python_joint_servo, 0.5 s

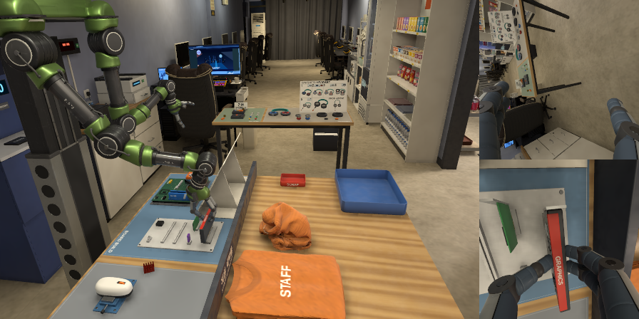R joints -9 27 52 5 -106 9, 585 -131 915, 21 1 -98, 98 0 21, 10, tips 0 -14 144, 12 13 146, -12 13 146. L joints 67 -6 123 0 -106 -1, 265 635 1122, 32 71 -62, -26 -57 -78, 126, tips 0 75 145, 12 -74 147, -12 -74 147. Torso joints 828. Base. Camera 939 -1167 1624, -18 90 -39, 98 18 -5
right.servo_j([-0.165, 0.464, 0.915, 0.086, -1.851, 0.159])
right.gripper.move(0.010)
right.move_thumb(0.000, -0.014, 0.144)
right.move_index(0.012, 0.013, 0.146)
right.move_middle(-0.012, 0.013, 0.146)
left.servo_j([1.161, -0.102, 2.150, 0.007, -1.843, -0.013])
left.gripper.move(0.126)
left.move_thumb(0.000, 0.075, 0.145)
left.move_index(0.012, -0.074, 0.147)
left.move_middle(-0.012, -0.074, 0.147)
torso.move(0.828)
base.move(0.000, 0.000, 0.000)

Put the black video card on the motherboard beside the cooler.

right.servo_j([-0.169, 0.226, 1.544, 0.116, -1.968, 0.222])
right.gripper.move(0.000)
right.move_thumb(0.000, 0.025, 0.117)
right.move_index(0.012, -0.021, 0.126)
right.move_middle(-0.012, -0.020, 0.126)
